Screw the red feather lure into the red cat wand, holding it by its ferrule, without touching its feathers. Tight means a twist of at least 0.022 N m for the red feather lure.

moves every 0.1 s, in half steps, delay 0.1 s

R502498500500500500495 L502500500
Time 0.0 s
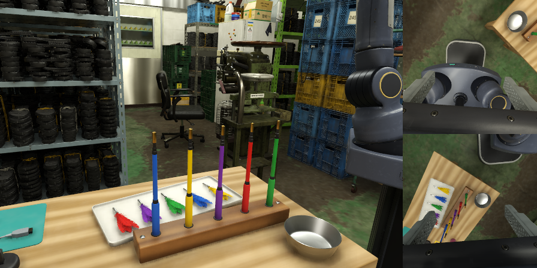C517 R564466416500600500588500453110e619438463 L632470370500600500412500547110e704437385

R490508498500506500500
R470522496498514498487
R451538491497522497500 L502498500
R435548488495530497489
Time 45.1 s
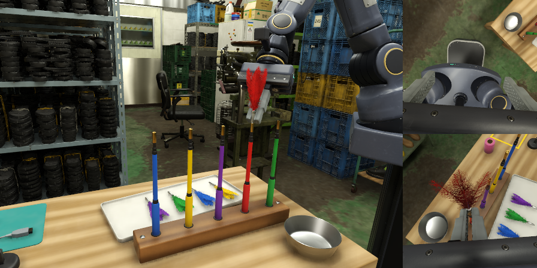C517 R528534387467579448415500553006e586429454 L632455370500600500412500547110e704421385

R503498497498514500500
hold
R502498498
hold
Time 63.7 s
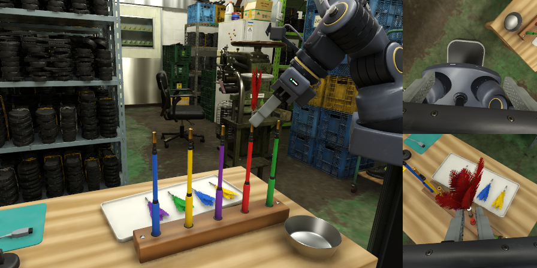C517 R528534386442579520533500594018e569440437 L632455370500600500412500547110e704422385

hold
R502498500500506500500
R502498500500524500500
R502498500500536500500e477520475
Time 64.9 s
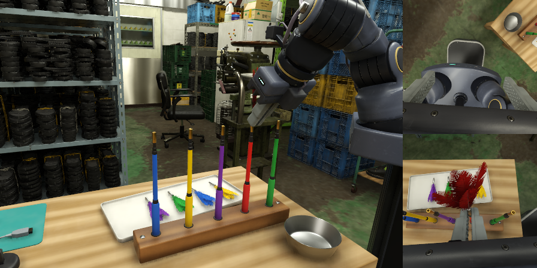C517 R528534386473579555590500544005e561452422 L632455370500600500412500547110e704422385

R502500502500590500500
R502500502500590502500
R502500502500592502500e472546498
R501500504500590500500
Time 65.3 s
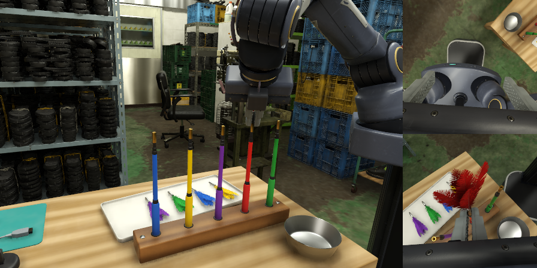C517 R528534386515579559597499477006e556462416 L632455370500600500412500547110e704422385

R503500505500590500500
R503500505502592500500
R503500505502592500500
R503500503502590500500
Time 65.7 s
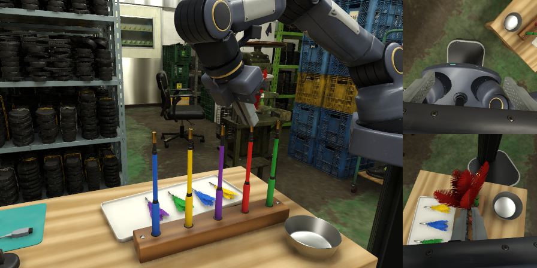C517 R527534386550579537560499420006e551468420 L632455370500600500412500547110e704422385

R505500503500592500500
R505500503500592500500e504466579
R505500503502590500500
R505500503502590500500
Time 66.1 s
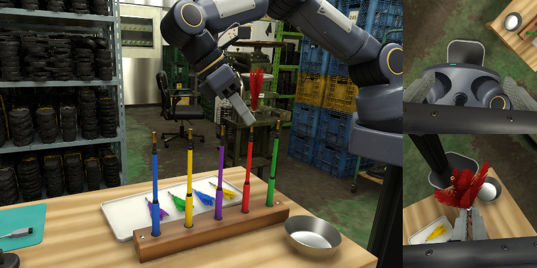C517 R527534387562579496496499400006e550463435 L632455370500600500412500547110e704422385

R505500503502590500500
R506500501500590498500
R506498501500592498500
R506498501502590498500
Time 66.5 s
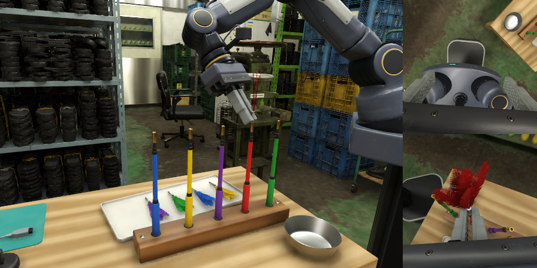C517 R527534387546578458433499426006e558450449 L632455370500600500412500547110e704422385

R506498501502588500500
R506498499502590500500
R506498499500586498500
R504498499500580498500
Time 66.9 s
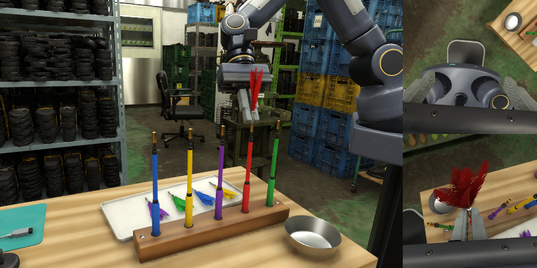C517 R528534387508578438401499486006e573437455 L632455370500600500412500547110e704422385

R504498501500570498500
R504498501500562498500
R504498501500550498500
R504498501500542500512
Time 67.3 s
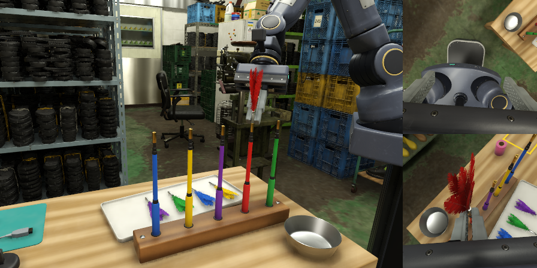C517 R528534387475579443409500541006e584431455 L632455370500600500412500547110e704422385

R504498499500534500500
R504498501500524500500
R502496498500512500500
hold
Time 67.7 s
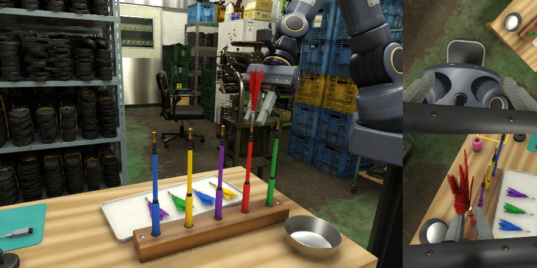C517 R528534387461579452422500563018e587429452 L632455370500600500412500547110e704422385

R502498500
hold
R504498501500500500500
hold
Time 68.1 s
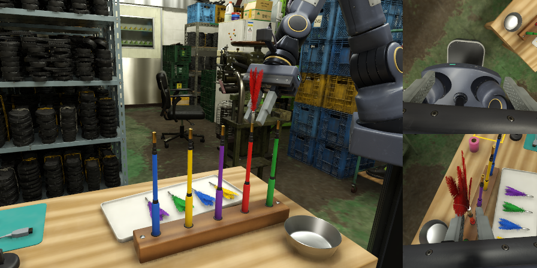C517 R528534387460579453424500565018e588428451 L632455370500600500412500547110e704422385

hold
R510484510
R520468521500500500506
R529456529
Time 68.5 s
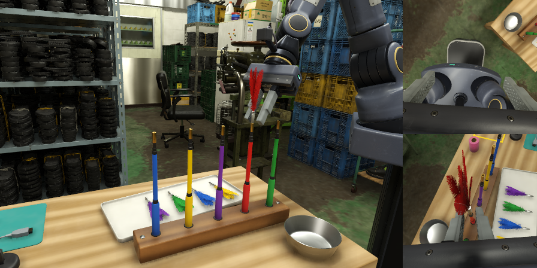C517 R529533388460579453424500565018e589428451 L631455370500600500412500547110e704422385

R535452536500500500512
R541450546
R544448550500500500517
R543454548
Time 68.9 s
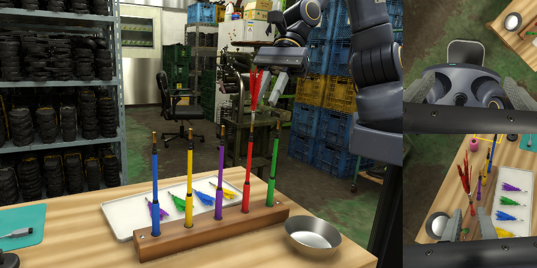C517 R535523396460579453424500565030e602425463 L632455370500600500412500547110e704422385

R538464541500500500504
R530474533
R524480524
R514488513
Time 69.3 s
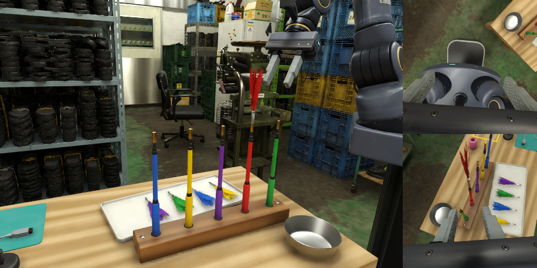C517 R543515405460578453424500565039e617426475 L632455370500600500412500547110e704422385

hold
hold
hold
hold
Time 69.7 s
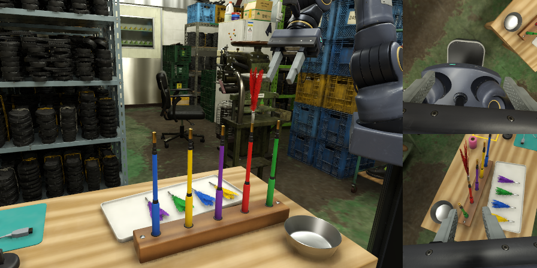C517 R544514407460579453424500565039e619427476 L632455370500600500412500547110e704422385

hold
hold
hold
hold
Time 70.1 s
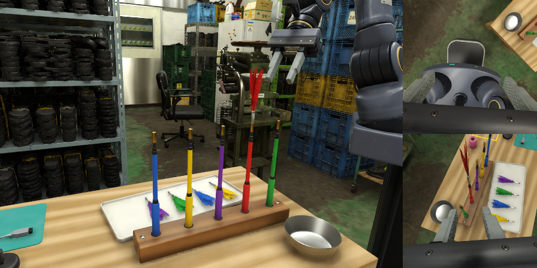C517 R544514407460579453424500565039e619427476 L632455370500600500412500547110e704422385

hold
hold
hold
hold
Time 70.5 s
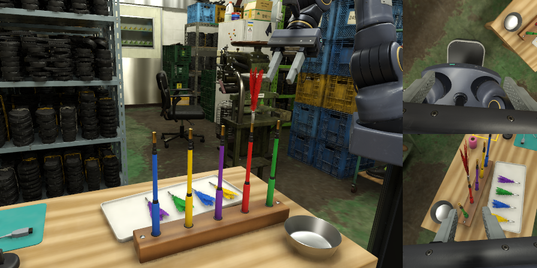C517 R544514407460579453424500565039e619427476 L632455370500600500412500547110e704422385

done
